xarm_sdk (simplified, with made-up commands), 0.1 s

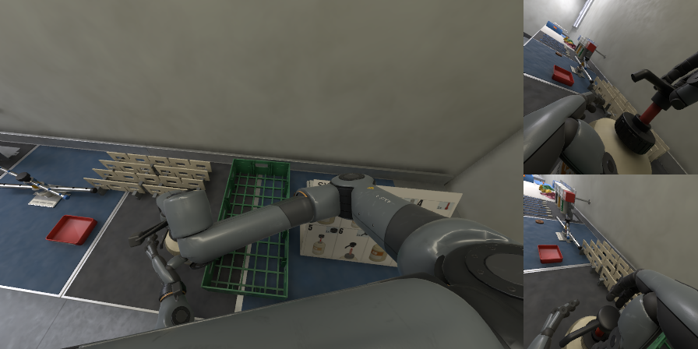R 376 191 1067, -8 26 -96, 93 36 2, 63, tips 16 7 123, 27 86 125, 6 87 124, -13 40 66. L 370 205 952, 87 -40 -28, -42 -91 -3, 96, tips 17 37 106, 32 -130 106, 6 -131 108, -20 -130 104. Base. Head -10 53. Camera 123 -13 1562, 59 -11 -80, -17 -98 0
right.set_servo_cartesian([376.1, 191.5, 1066.8, 179.0, -15.8, 111.6])
right.set_gripper_position(558)
right.move_thumb(16.4, 6.8, 123.3)
right.move_index(27.1, 86.1, 124.6)
right.move_middle(5.6, 86.6, 124.4)
right.move_ring(-13.1, 40.5, 66.4)
left.set_servo_cartesian([369.9, 204.5, 951.8, -174.3, -73.9, -30.5])
left.set_gripper_position(850)
left.move_thumb(16.7, 36.9, 106.2)
left.move_index(31.8, -129.9, 106.2)
left.move_middle(5.6, -131.1, 107.9)
left.move_ring(-20.5, -130.4, 104.1)
base.move(0.0, 0.0, 0.0)
head.move(-10.1, 52.9)

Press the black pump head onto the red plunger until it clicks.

right.set_servo_cartesian([379.1, 180.0, 1097.7, 179.2, -16.4, 111.5])
right.move_thumb(16.4, 7.3, 123.4)
right.move_index(27.0, 86.6, 124.2)
right.move_middle(5.6, 86.9, 124.4)
right.move_ring(-13.2, 40.6, 66.5)
left.set_servo_cartesian([346.5, 214.9, 954.7, -174.3, -73.9, -30.5])
left.move_thumb(16.6, 37.1, 105.0)
left.move_index(31.8, -129.8, 106.4)
left.move_middle(5.6, -131.2, 107.7)
left.move_ring(-20.2, -130.2, 104.2)
head.move(-9.9, 52.9)
